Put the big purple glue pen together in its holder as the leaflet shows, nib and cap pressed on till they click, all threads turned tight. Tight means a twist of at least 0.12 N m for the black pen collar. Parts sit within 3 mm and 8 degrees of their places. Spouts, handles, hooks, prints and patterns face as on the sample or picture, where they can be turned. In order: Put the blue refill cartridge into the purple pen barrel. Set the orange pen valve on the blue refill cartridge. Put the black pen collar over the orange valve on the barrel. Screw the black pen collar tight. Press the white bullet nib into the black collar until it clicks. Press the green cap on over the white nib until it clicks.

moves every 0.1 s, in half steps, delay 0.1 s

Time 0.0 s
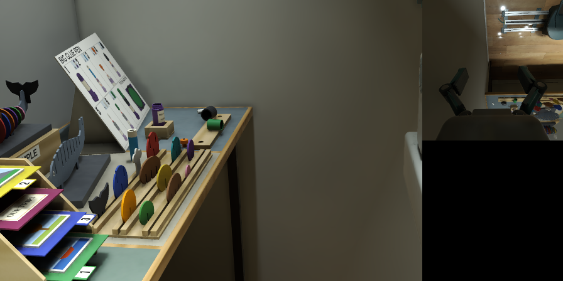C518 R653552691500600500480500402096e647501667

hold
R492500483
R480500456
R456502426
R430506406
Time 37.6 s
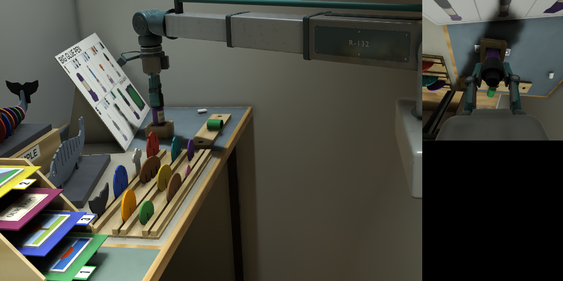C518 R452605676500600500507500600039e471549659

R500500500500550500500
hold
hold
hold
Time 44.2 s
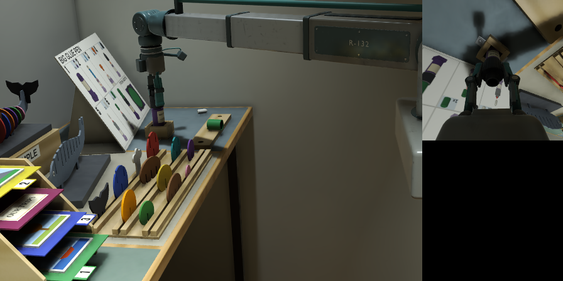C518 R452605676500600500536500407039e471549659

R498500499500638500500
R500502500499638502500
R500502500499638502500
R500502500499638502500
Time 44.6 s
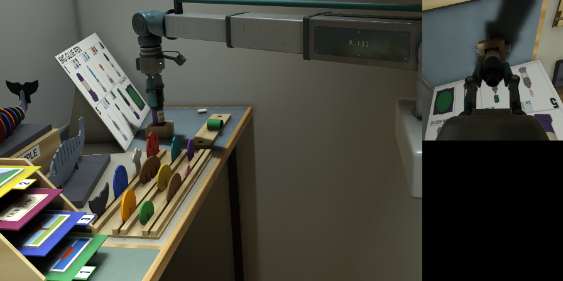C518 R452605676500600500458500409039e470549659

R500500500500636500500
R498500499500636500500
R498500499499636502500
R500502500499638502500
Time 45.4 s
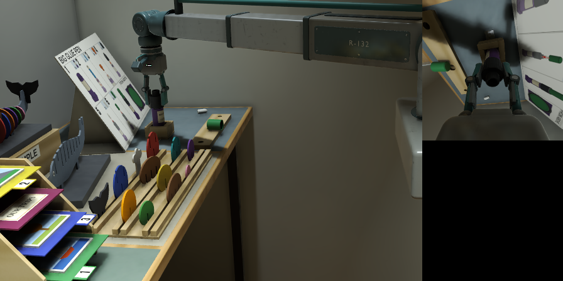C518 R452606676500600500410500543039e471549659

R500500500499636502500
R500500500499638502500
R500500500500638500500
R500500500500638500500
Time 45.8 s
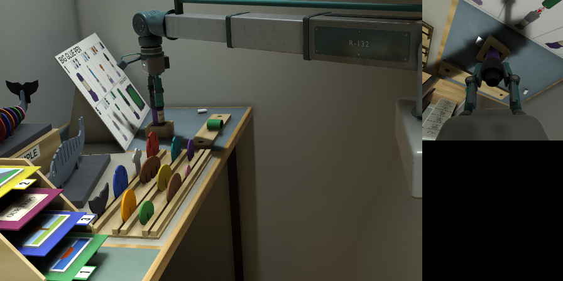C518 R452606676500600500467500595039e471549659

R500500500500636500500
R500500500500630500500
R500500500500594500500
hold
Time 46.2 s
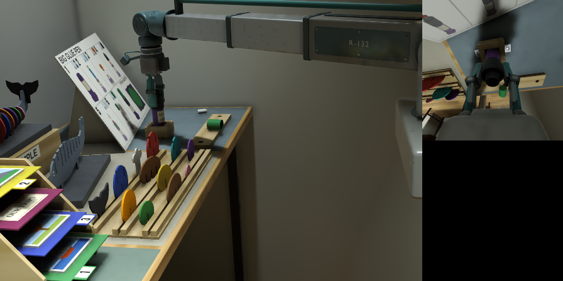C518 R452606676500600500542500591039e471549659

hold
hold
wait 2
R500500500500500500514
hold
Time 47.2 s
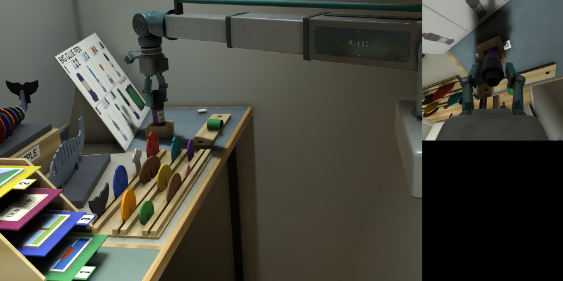C518 R452606676500600500554500584053e471549659

R500500500500476500500
R500500500500432500500
R500500500500392500500
R500500500500370500500
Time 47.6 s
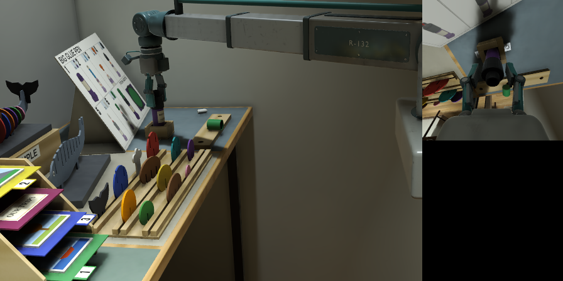C518 R452606676500600500535500594053e471549659

R500500500500362500500
R500500500500358500500
R500500500500358500500
R500500500500358500500
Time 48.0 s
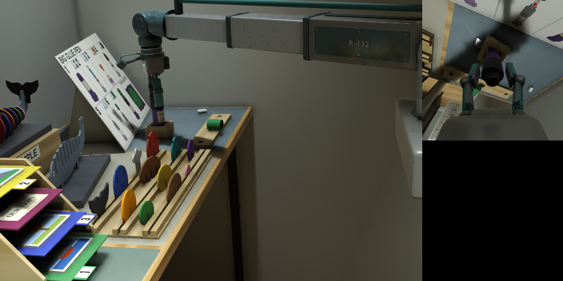C518 R452606676500600500468500595053e471549659

R500500500500358500500
R500500500500358500500
R500500500500382500500
R500500500500426500500
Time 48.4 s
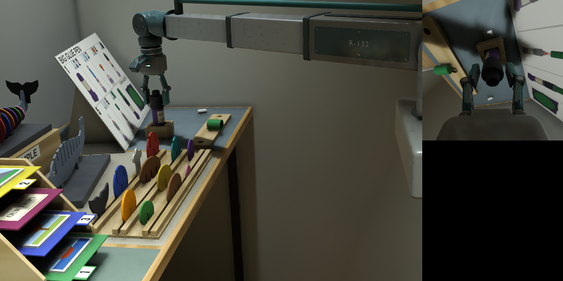C518 R452606676500600500405500532053e471549659

hold
hold
hold
hold
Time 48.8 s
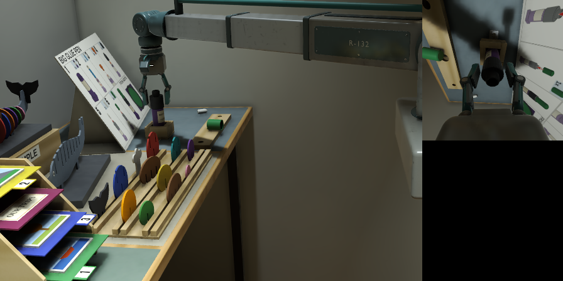C518 R452606676500600500400500510053e471549659

R500500500500500500482
hold
hold
hold
hold
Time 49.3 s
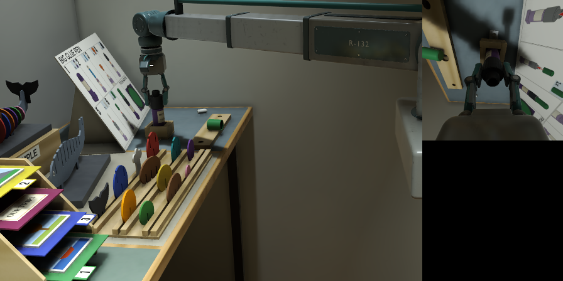C518 R452606676500600500400500510039e471549659

hold
R500500500500508500494
R500500500500546500500
R500500500500590500500
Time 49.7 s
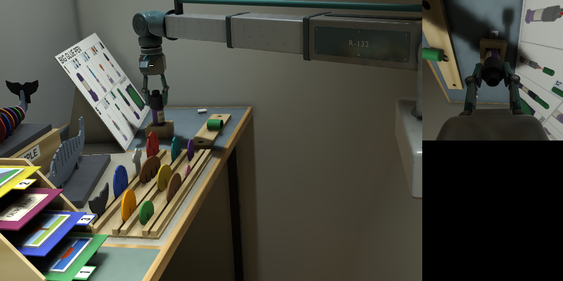C518 R452606676500600500401500512039e471549659

R500500500500622500500
R500500500500636500500
R500500500500640500500
R500500500499642502500
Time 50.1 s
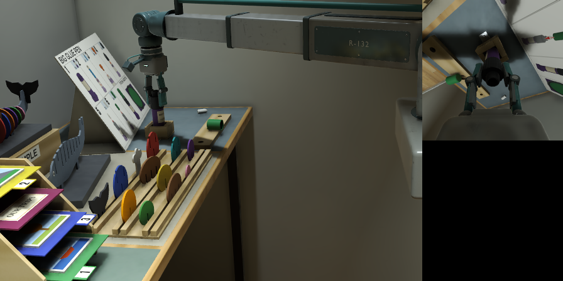C518 R452606676500600500430500572039e471549659

R500500500499642502500
R500500500500642500500
R498500499500642500500
R498500499500634500500
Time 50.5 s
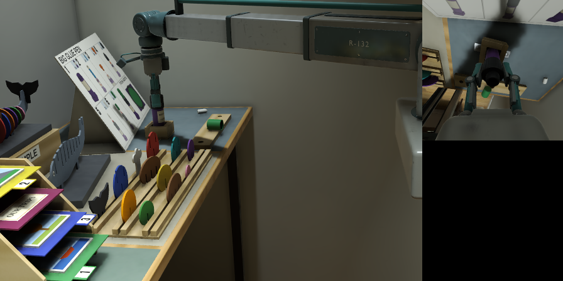C518 R452606676500600500505500600039e471549659

R498500499500596500500
R500500500499552502500
hold
hold
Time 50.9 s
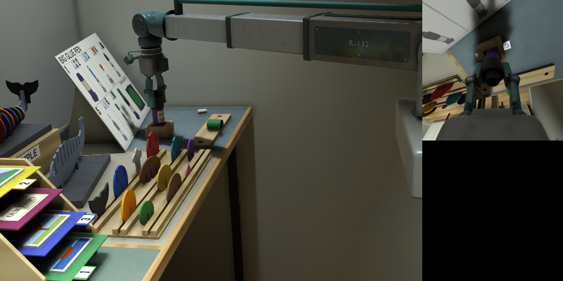C518 R452606676500600500554500584039e470549659

hold
R498500499500500500500
R498500499500500500514
hold
hold
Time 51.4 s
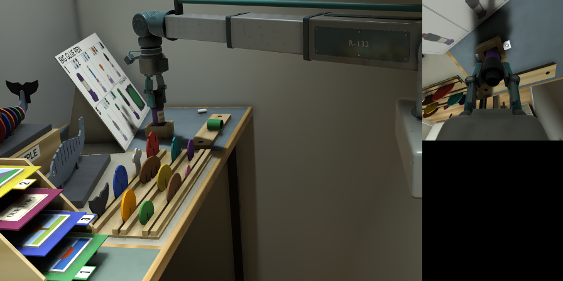C518 R452606676500600500554500584040e471549659

hold
hold
hold
R502500501500476500500
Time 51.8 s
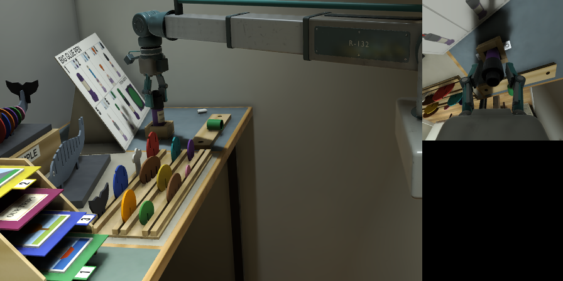C518 R452606676500600500554500584053e471549659

R502500501500436500500
R500500500500396500500
R500500500500374500500
R500500500500368500500
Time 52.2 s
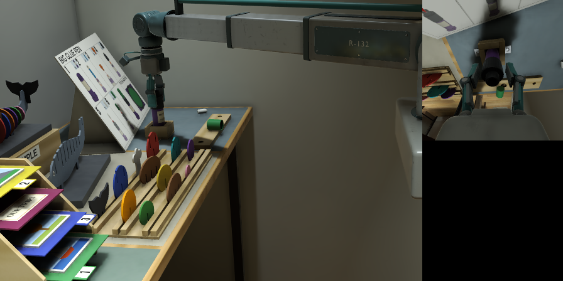C518 R452606676500600500519500598053e471549659

R500500500500366500500
R500500500500364500500
R500500500500364500500
R500500500500388500500
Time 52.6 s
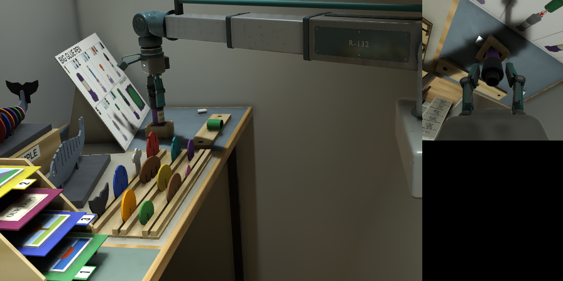C518 R452606676500600500445500583053e471549659

R500500500500430500500
hold
hold
hold
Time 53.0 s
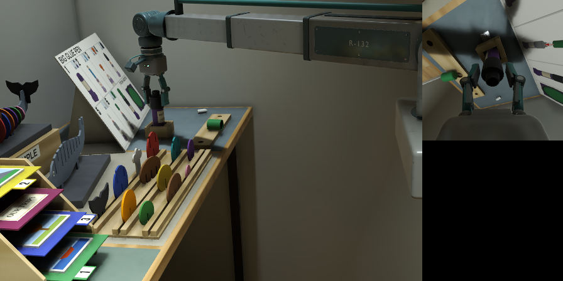C518 R452606676500600500416500555053e471549659

hold
R500498500500500500460
R500498500500500500460
R500500500500500500460
R500500500500500500460
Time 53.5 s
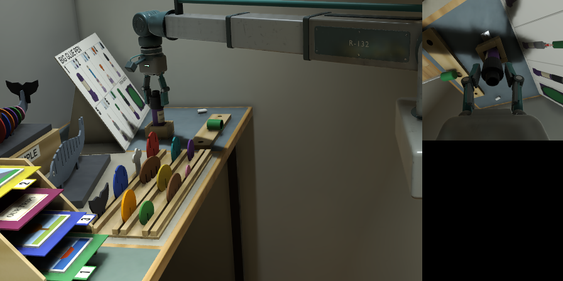C518 R452606676500600500416500555045e471549659

R500500500500500500460
hold
R500500500500508500500
R500500500500544500500
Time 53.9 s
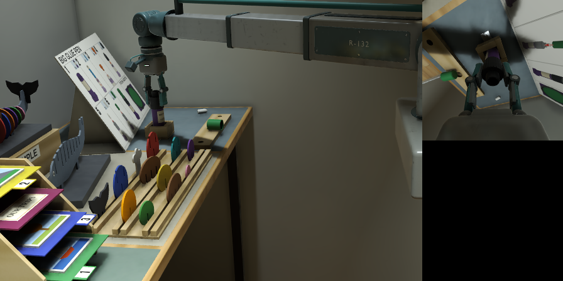C518 R452606676500600500416500555039e471549660

R500500500500584500500
R500500500500616500500
R500500500500630500500
R500500500500634500500
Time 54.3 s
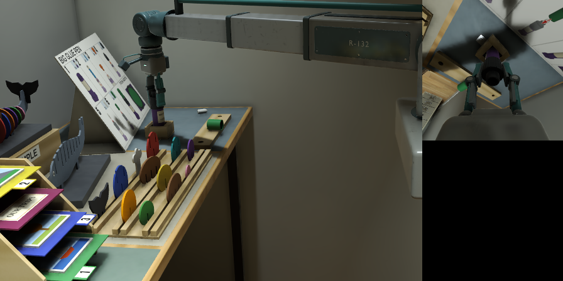C518 R452606676500600500451500587039e471549659

R500500500500636500500
R500500500500636500500
R500500500500632500500
R500500500500596500500
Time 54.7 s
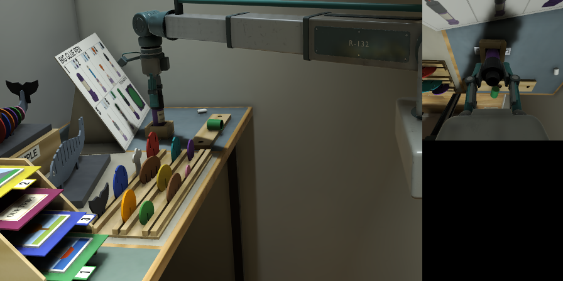C518 R452606676500600500525500597039e471549659

hold
hold
hold
hold
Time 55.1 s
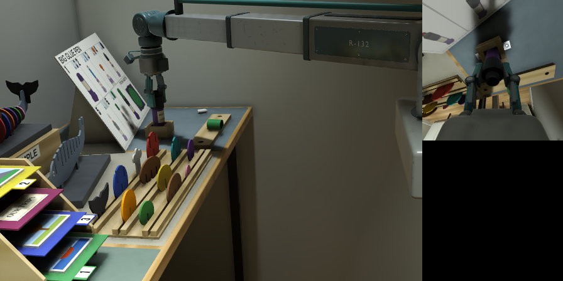C518 R452606676500600500553500584039e471549659

hold
R500500500500502500515
hold
hold
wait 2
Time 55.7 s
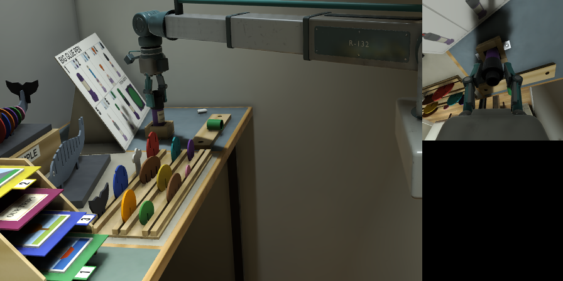C518 R452606676500600500554500584052e471549659

hold
R500484500
R500454500
R510428513502498501500
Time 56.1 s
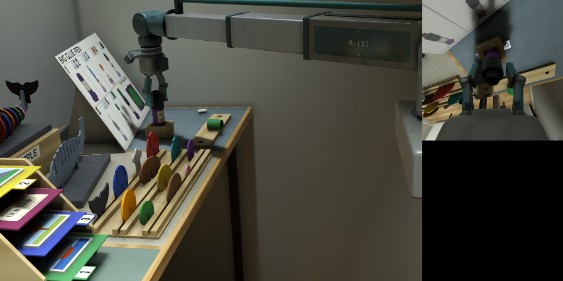C518 R452605676500600500554500584054e471549659

R524416539505492504500
R545432572508482506500
R564462603511472505500
R578494622512462503500
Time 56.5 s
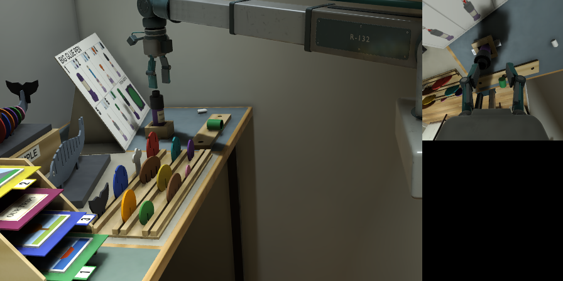C518 R457592684498600503549499587054e474538663

R584514633514454502500
R585526634515448500500
R584534633516444498500
R581548628516444494500
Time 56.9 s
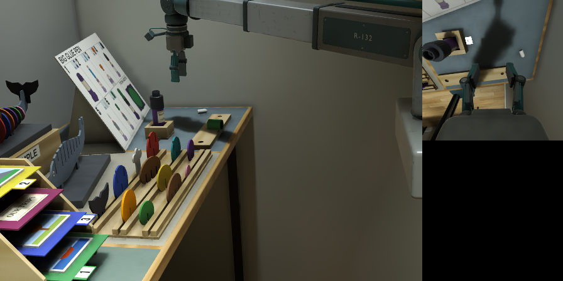C518 R470594705495599510525492597054e488539679

R575566623512446492500
R565584605508450491500
R551598583505454489500
R534600557502464490500
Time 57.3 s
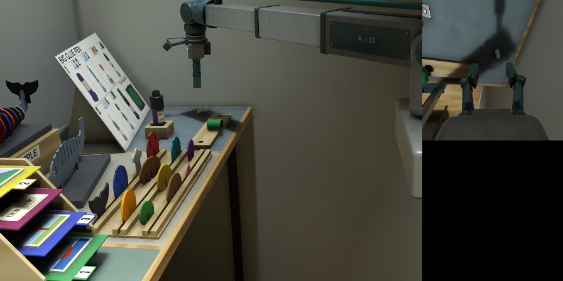C518 R482606725495599514494485599054e499548695

R518590534500474491500
R508566517
R502536505499494497500
R500514500
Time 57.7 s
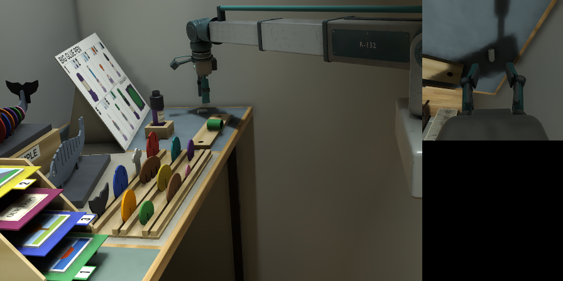C518 R486620731497599514479486597054e501561702

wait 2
R500500500
R500502500500500500477
R500514500
R499528502499498502500
